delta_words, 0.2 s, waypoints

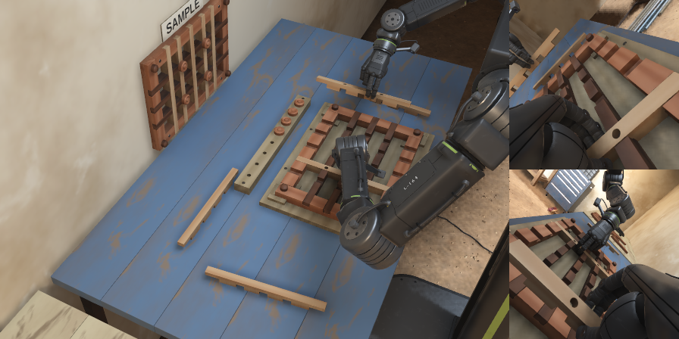R 348 995 1309, -15 97 -17, -43 -22 -88, 13, tips 13 25 104, 20 51 105, 6 51 105, -8 36 47, -18 35 43. L 278 1065 1037, -5 100 1, -43 -1 -90, 16, tips 13 -24 105, 20 -52 106, 5 -53 105, -8 -36 47, -18 -35 42. Base. Camera 1102, 1 71 71, 100 -1 0

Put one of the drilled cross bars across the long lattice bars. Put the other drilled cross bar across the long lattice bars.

R left 2 near 33 tipaway 5 tipright 3 close 13t501516495i499494498m499491496r500500500l500500500 L up 13 open 3t500501500i500497500m500497500r500500500l500500500 B500500500
